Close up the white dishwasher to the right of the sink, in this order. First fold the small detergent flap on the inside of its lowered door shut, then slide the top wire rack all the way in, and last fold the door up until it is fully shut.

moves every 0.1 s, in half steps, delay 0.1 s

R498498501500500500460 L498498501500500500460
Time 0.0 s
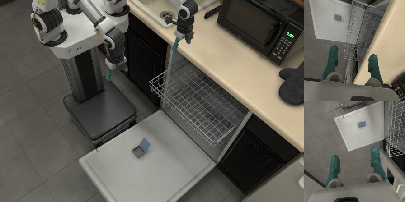C555 R473716433500600500578500562072e417624471 L544716478500600500578500562072e489627522

R493504498498498501460 L496500500499498498460
R484514493496496501460 L495504498499492496460
R468532485492492501500 L491510493499484492500
R449552475486488501460 L487516488497474488460
R436568467481484501460 L482520486497468486460
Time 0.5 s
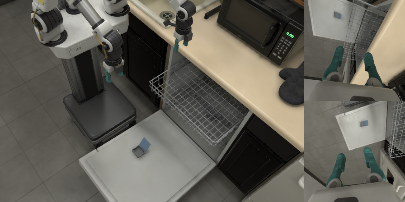C555 R469721430499600496576503565032e417625471 L543718477504600499573498568035e488627521

R427574462478482500468 L480522487496464484471
R424578459479480495500 L479524485496464484500
R426580458477478492500 L480524482497462486500
R426580458478476487500 L480526482496462489500
R426580460479474485500 L478526483494462491500
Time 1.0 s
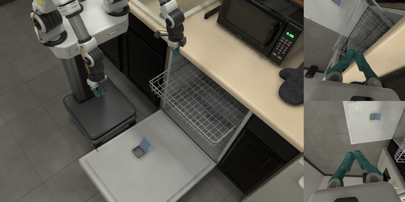C555 R452741420505598478564514576000e418626467 L539724473517599500547492588000e485627518

R429576461481474479500 L478526483493462494500
R432574464482472477500 L476528482493460494500
R437566467484472476500 L476530482492460497500
R443562469485472474500 L475530480488462498500
R445560470487472473500e463570407 L476530482487462499500
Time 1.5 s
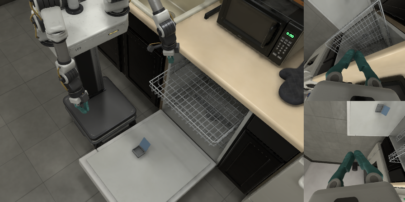C555 R435760410528591469547515587000e417635448 L533732468521598501515496599000e483629512

R449556473487472473500 L476530482486464501500
R452554476490470474500 L476530482482466503500
R454550477492470473500 L475530480479466502500
R455548479492470475500 L474530478477468501500
R456546481492470475500 L476532477475470501500
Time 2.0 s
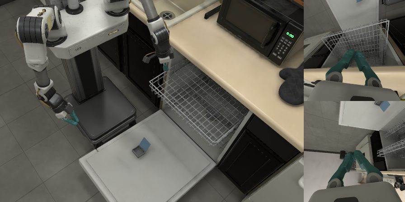C555 R423774404556578472527514595000e406654428 L527740462521597493483511598000e481631507

R459544482492470475500 L477530479472472500500
R459542484494468474500 L477530479470472499500
R461540483495468476500 L477528479469474497500
R462540485496468478500 L479528478468476495500
R464538486494468479500 L479526480467478494500
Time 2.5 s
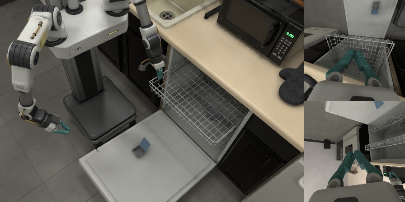C555 R413785399577563487503516599000e393675419 L521748456526593475461534585000e480634503

R464536486494468479500 L479526480465480494500
R466536485495468481500 L482524481467482492500
R467534487495470481500 L484524482468482491500
R474528489496474484500 L486518486473486491500
R480518493496482489500 L488512492481490495500
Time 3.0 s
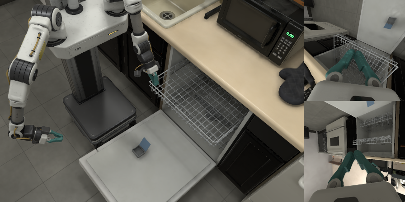C555 R404795395588547509479521595000e384699420 L517755450539581456451559564000e480639496

R490508497 L495506498488496496500
R497502499497498499500
hold
hold
hold
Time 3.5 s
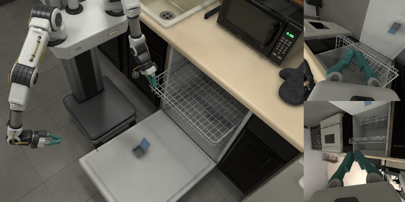C555 R402797394589544514474523594000e381708423 L516756449542577451451564558000e480642494

hold
R501496502
R501494504
hold
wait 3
R499502503 L500500504
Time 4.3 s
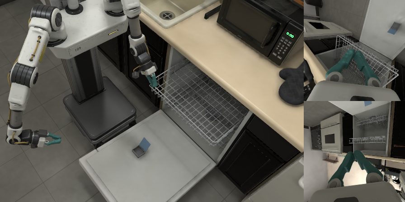C555 R402797394588544514474523594000e382707423 L516756449542577451451564559000e480642494

R499508503e496514501 L500508504e496510500
R501514502e498520501 L501516502e496518500
R501522502e500526500 L501524502e498526501
R501528502e500532500 L501528502e501530502
R501536502e500540500 L499536503e498538501
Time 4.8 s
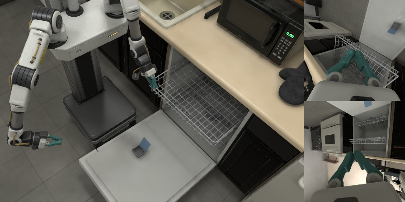C555 R402801394589544514474523594000e381711423 L516760450542577451451564559000e480645494

R501540502e500546500 L499542503e500544500
R499546503e499552503 L501548502e501550497
R499552503e498560505 L501554502e503554492
R501550502e498558505 L501550502e502552493
R501544502e499548503 L501542502e501544497
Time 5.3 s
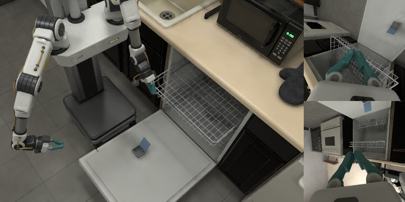C555 R402813394589544514474523594000e381723423 L516773450542577451451564559000e480656493

R501538502500500500500e500544500 L501540504e500542500
R501538502e500544500 L500540504e500542500
R501538502e500542500 L499538503e498542501
R501540502e500544500 L501540502e500542500
R501538502e500542500 L501540502e500542500
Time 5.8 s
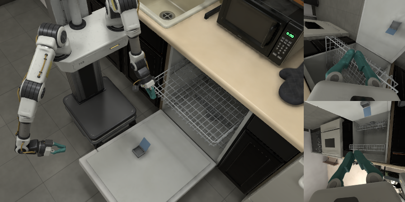C555 R402824394589544514474523594000e381734424 L516783450542577451451564559000e480667492

R501538502e500542500 L501540502e500542500
R501536502e500540500 L501538502e499540503
R499542503e500546500 L501542502e500544500
R499542503e500546500 L501542502e500544500
R501542502e500544500 L501542502e498544501
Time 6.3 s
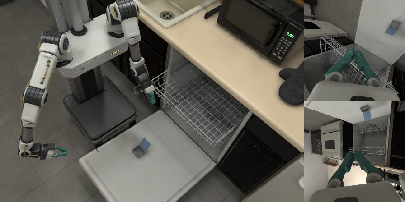C555 R402835394589544514474523594000e381745423 L516794450542577451451564559000e480678493

R501542502e500546500 L499542503e500544500
R501542502e498548501 L499544503e500546500
R501540502e500544500 L501542502e500544500
R500540500e500544500 L501542502e498544501
R501544502e501548502 L501544502e500546500
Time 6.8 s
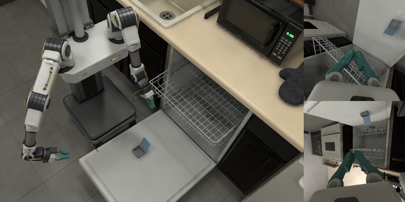C555 R402846394589544514474523594000e381756423 L516805450542577451451564559000e480689493

R501544502e500548500 L501544502e500546500
R499546503e500550500 L501546502e500548500
R498542501e500546500 L499542503e498544501
R501540502e500544500 L499542503e498544501
R501540502e500544500 L501542502e500544500
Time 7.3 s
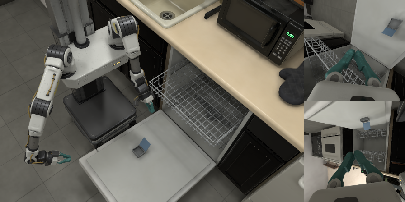C555 R402858394589544514474523594000e381768423 L516817450542577451451564559000e480701493

R501542502e500546500 L501542502e500544500
R501544502e499548503 L501544502e500544500
R501540502e500542500 L501540502e500542500
R501540502e500544500 L501542502e500544500
R500540500e500544500 L501542502e500544500
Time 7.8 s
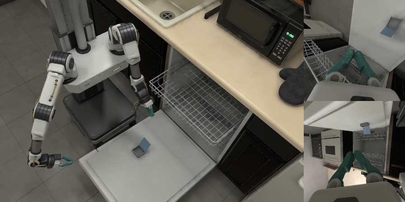C555 R402869394589544514474523594000e381779423 L516828450542577451451564559000e480712493

R501542502e500546500 L499544503e500546500
R501542502e500548500 L500544500e500546500
R501544502e500548500 L500544500e499546498
R500544500e498548501 L501544502e500546500
R498542501e498546501 L499544503e500544500
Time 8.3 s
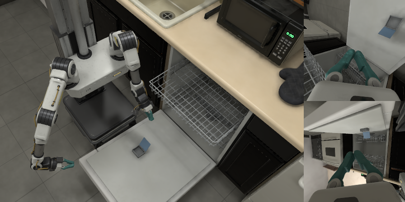C555 R402880394589544514474523594000e381790423 L516839450542577451451564559000e480723493

R498538501e500542500 L501540502e498542501
R501540502e500544500 L501540502e498542501
R501540502e500544500 L501540502e500542500
R501538502e500542500 L499540503e500542500
R501534502e501536497 L500534500e497538503
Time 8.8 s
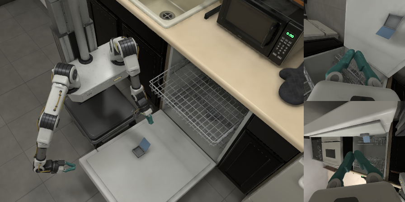C555 R402891394589544514474523594000e381801423 L516850450542577451451564559000e480734493

R501528502e502528495 L500528500e495532509
R500518500e501522497 L501520502e496524506
R500510500e500516500 L499514503e499516503
R500504500
hold
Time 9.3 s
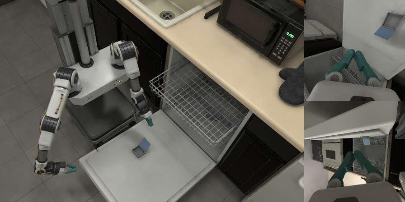C555 R402896394589544514474523594000e381807423 L516856450542577451451564559000e479741494

hold
L501500502
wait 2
R501500502 L501502502
R501508502e500512500 L501510502e499510498
R501520502e500524500 L500522500e500524500
R501534502e500538500 L500534500e498536501
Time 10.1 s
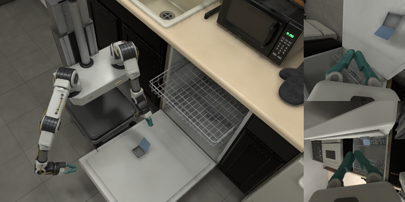C555 R402897394589544514474523594000e381808423 L516857450542577451451564559000e480742494

R500544500e499550503 L501544502e501546497
R500552500e498558505 L501552502e503552492
R498548501e500554504 L499550503e502550495
R501544502e501548502 L500544500e499546498
R501540502e500544500 L501540502e500542500
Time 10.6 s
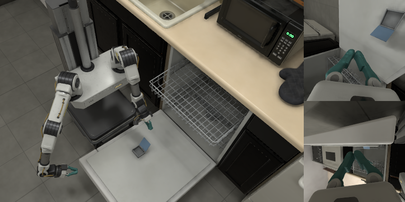C555 R402909394589544514473523594000e381820423 L516868450542577451451564559000e480753493

R501542502e498546501 L501542502e502544499
R500540500e500544500 L499540503e500542500
R500540500e500544500 L500540500e500542500
R500536500e500540500 L500538500e498542501
R500538500e500542500 L501540502e500542500
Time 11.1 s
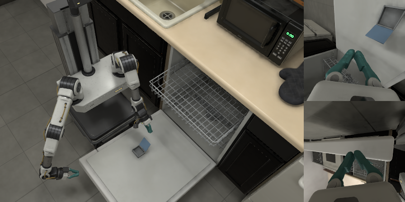C555 R402920394589544514474523594000e381831423 L516879450542577451451564559000e480764493

R500538500e500542500 L501540502e500542500
R501540502e500544500 L501542502e500542500
R501540502e500544500 L500542500e500544500
R500542500e500546500 L500542500e500544500
R500538500e499540498 L500536500e497540503
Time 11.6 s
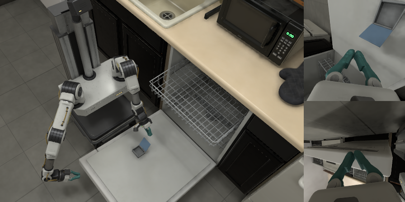C555 R402930394589544514474523594000e381842423 L516890450542577451451564559000e480775493

R500528500e500530496 L501528502e495532509
R501514502e502516495 L499516503e497520508
hold
R500498500 L500500500
hold
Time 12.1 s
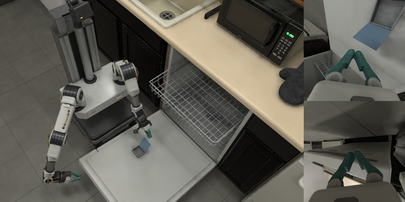C555 R402937394589544514474523594000e382847422 L516896450542577451451564559000e480781494

hold
hold
R510500503 L501510502
R523502504 L502524499
R539502506 L506542498
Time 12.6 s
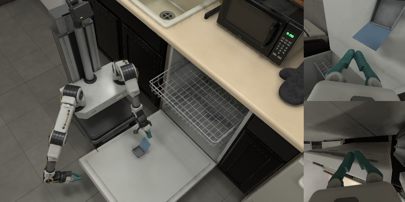C555 R404937395589544514474523594000e382848423 L516897450542577451451564559000e480782493

R550504508 L504550494500498500500
R558504510 L490538487
R557504508 L473520476
R545500506 L464502469
R533500506 L461494466
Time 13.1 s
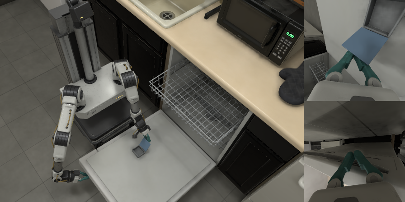C555 R417938396589544514474523594000e388845421 L513906446542577452450564558000e480790487

R521492505 L456490466
R514488503499500498500 L456490466
R507482502 L459494467
R503480503 L462502468e457512489
R501480502 L465508471e461516488
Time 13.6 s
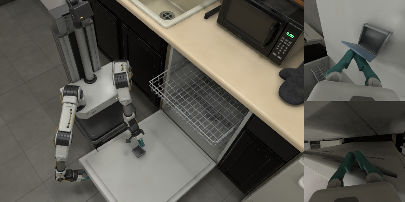C555 R421936397589544514474524594000e391843420 L503905437542577452450564558000e471790485

R501482502 L467512472e468518489
R501486502 L475512480e479518489
L479514485e483518490
L485512489e488516492
R500496500 L490512491e491516493
